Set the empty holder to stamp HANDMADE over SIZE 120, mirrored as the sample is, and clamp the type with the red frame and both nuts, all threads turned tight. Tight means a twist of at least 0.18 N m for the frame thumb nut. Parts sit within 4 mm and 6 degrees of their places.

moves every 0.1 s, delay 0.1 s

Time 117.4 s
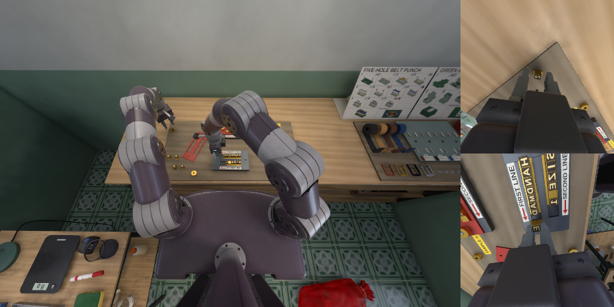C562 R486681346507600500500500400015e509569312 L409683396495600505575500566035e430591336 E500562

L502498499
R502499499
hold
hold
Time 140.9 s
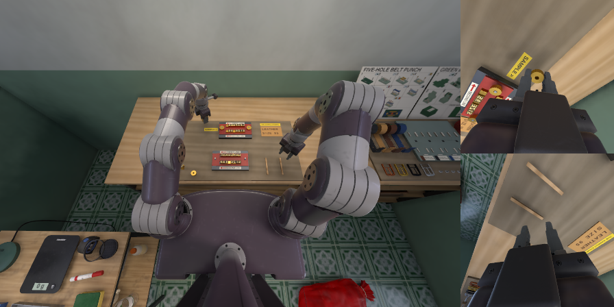C562 R570677340500600500429500571035e561558307 L463680402495599509450489586026e459589338 E500562

L540497457498507499500
L548498449497509499500
L553498444497510499500
L555499442496510499500
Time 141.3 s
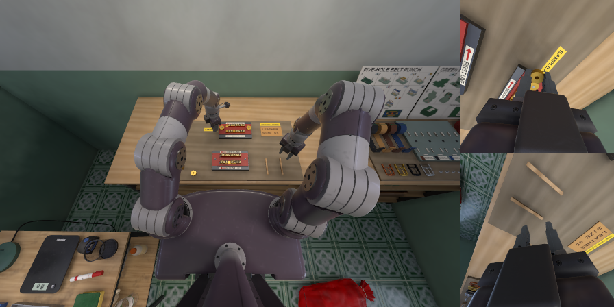C562 R570677341500600500429500571035e560558307 L481679384496600507460492591026e468577332 E500562

L554499442496510499500
L554499442496509498500
L554499443497509498500
L549500447497509498500
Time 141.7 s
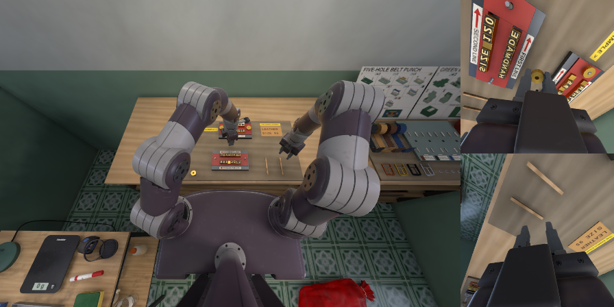C562 R570677341500600500429500571035e560558308 L503679360498600503473496596026e481570321 E500562

L542500454497508498500
L532500465498506498500
L521501477498504499500
L511502487499502499500
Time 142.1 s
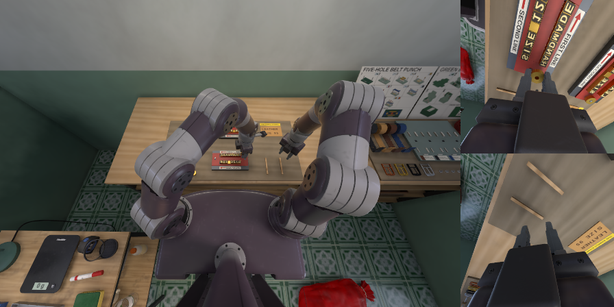C562 R570677341500600500429500571035e560558308 L519680343500600501483499599026e491567312 E500562

L504503495
L501502498
hold
hold
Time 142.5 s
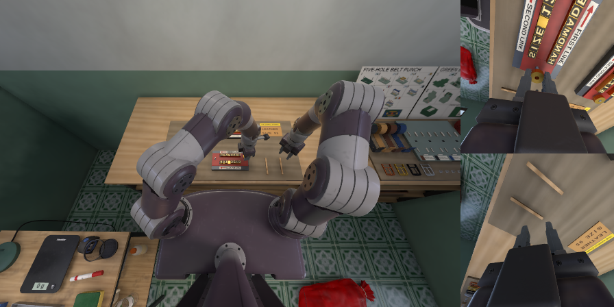C562 R570677341500600500429500571035e560558308 L521681341500600500484500599026e493568310 E500562

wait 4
L498502499
L497504499
L497504499
L498503499
